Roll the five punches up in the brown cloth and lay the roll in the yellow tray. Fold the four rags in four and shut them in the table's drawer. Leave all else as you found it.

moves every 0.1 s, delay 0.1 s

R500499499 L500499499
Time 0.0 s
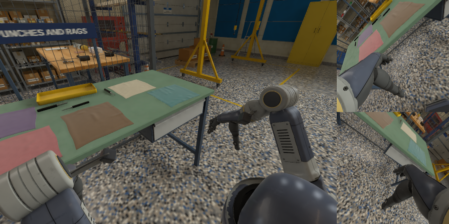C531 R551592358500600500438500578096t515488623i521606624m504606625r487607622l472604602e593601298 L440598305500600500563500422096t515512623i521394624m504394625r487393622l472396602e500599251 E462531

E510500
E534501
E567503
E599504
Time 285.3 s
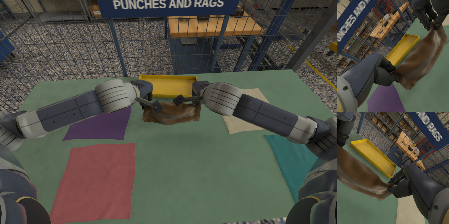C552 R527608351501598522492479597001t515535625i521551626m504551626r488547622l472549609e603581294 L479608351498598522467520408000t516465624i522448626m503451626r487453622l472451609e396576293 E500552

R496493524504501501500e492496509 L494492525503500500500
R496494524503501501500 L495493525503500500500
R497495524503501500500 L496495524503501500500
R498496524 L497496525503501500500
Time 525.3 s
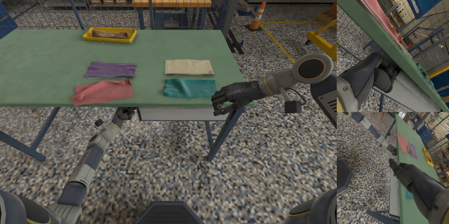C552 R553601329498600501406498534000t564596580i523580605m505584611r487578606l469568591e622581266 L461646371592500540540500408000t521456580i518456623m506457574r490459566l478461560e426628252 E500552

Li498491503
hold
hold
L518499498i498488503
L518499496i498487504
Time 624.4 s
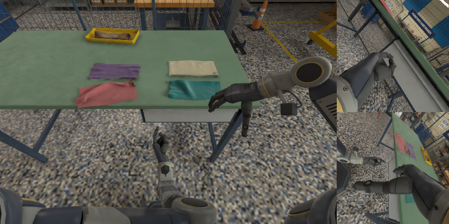C552 R552602329497600502408496540094t601497586i521606624m504606625r488607622l468585611e620583264 L499657339554501584584500446000t533422595i528390621m506460564r490462559l478463554e512595248 E500552

R497505501501508501500t506503493 L481491499500511500500e491516476
R497505502502509502500 L480489498501511499500e487519477
R497505502502510502500 L479488498501512499500
R496506502502511502500 L477487499500513500500
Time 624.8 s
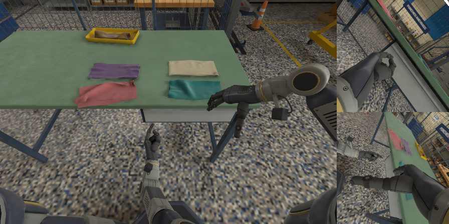C552 R551605331494600505416492554090t607500579i521606624m504606625r488607622l468588610e620585261 L490652338570500572572500430000t533422595i528390621m506460564r490462559l478463554e507603238 E500552

R495507502502511502500l499500500 L474487499500515500500
R496507502502512502500 L473486499500516500500
R496508503502513502500 L473485499500516500500
R495508503503513502500 L473485499500516499500
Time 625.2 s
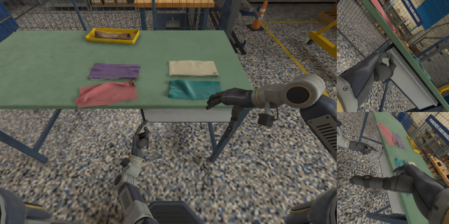C552 R549609333492599509428488568090t607500579i521606624m504606625r488607622l467588610e619590257 L480646337585501553553500415000t533422595i528390621m506460564r490462559l478463554e495615233 E500552

R496508502503513502500 L472485499500517499500
R496508502502513502500e497509493 L472485499500517500500
R495508503502512502500e496509495 L473485499500517500500
R495508503502512502500e494512495 L474485499500516500500
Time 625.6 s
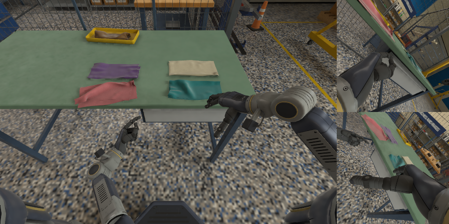C552 R548613334491599514443483580090t607500579i521606624m504606625r488607622l467588610e617594254 L469640336596501529529500404000t533422595i528390621m506460564r490462559l478463554e475627235 E500552

R496508503502513502500 L477485498501515502500
R496509502503513502500 L482486497503513505500
R496510501505512502500 L489486497505510509500
R496512501507510502500 L494487497506508512500
